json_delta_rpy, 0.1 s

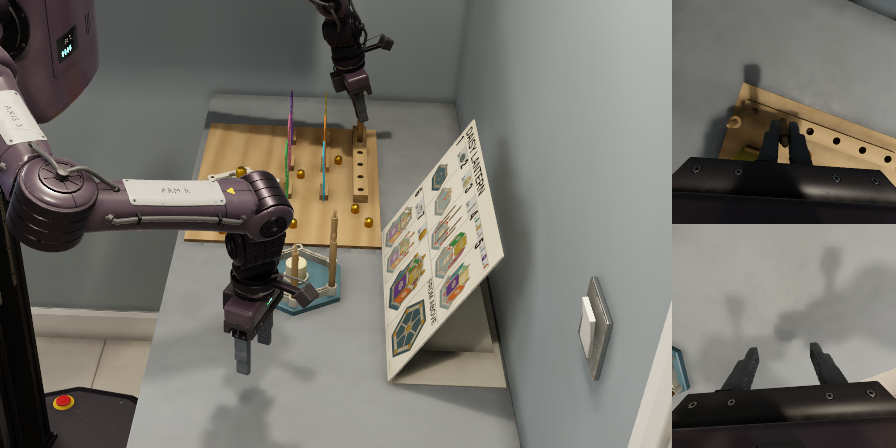R 481 -230 95, -1 0 -100, -19 -98 0, 64. L 519 567 95, 23 11 -97, 43 -91 0, 11. Base. Camera 768 -1345 1123, -12 82 -57, 98 18 4

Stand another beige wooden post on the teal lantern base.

{"left": {"position": {"x": -1.4, "y": -4.7, "z": 16.1}, "rotation": {"roll": 0.1, "pitch": 0.1, "yaw": -0.5}, "grip": 0.00}}
